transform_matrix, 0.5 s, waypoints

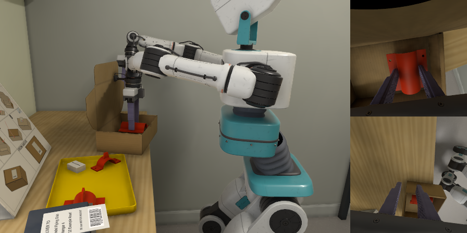R 578 -278 968, 0 37 -93, -100 1 1, 38. L 497 -96 851, 0 -1 -100, 0 -100 1, 52. Base. Camera 181 967 1201, 12 -96 -27, -99 -14 3
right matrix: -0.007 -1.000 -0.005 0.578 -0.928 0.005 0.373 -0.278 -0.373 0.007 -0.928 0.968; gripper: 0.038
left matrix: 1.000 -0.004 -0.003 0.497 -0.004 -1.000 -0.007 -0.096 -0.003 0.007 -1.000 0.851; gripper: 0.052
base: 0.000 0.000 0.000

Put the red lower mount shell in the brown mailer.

left matrix: 1.000 -0.004 0.000 0.497 -0.004 -1.000 -0.009 -0.096 0.000 0.009 -1.000 0.823; gripper: 0.047
